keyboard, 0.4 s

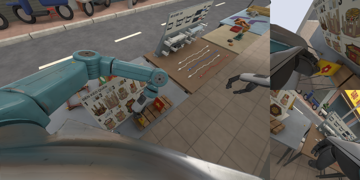R 540 410 282, 1 100 3, -36 -2 93, 21, tips 15 29 124, 24 65 125, 6 65 125. L 30 467 162, 14 97 -18, 80 -1 59, 1, tips 15 -40 124, 23 -56 125, 7 -55 125. Base. Head 15 56. Camera 648, 0 83 56, 100 0 0

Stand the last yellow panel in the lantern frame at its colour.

L> r39 w1 x1
